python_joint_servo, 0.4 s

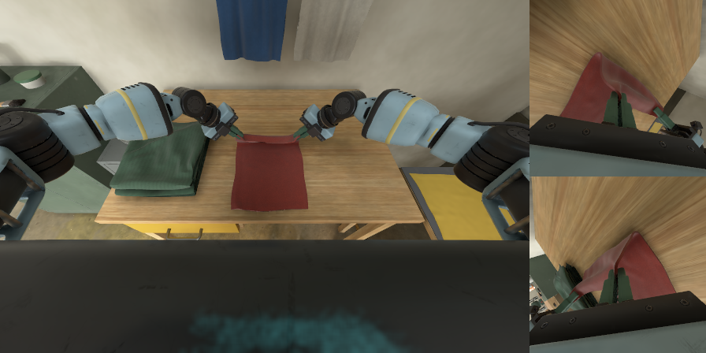R joints 97 32 -91 72 99 -46 -123, 639 -123 882, 27 52 -81, -33 -75 -58, 4. L joints 102 30 -97 75 100 -43 -118, 631 94 893, 26 -52 -81, 34 -74 58, 3. Torso joints 451. Base. Head 0 57. Camera 157 0 1352, 54 0 -84, 0 -100 0
right.servo_j([1.699, 0.565, -1.586, 1.262, 1.722, -0.809, -2.152])
right.gripper.move(0.004)
left.servo_j([1.778, 0.530, -1.692, 1.306, 1.750, -0.758, -2.052])
left.gripper.move(0.003)
torso.move(0.451)
base.move(0.000, 0.000, 0.000)
head.move(0.001, 1.001)

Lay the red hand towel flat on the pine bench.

right.servo_j([1.668, 0.618, -1.645, 1.359, 1.697, -0.743, -2.103])
right.gripper.move(0.002)
left.servo_j([1.729, 0.573, -1.735, 1.419, 1.660, -0.685, -1.955])
left.gripper.move(0.001)
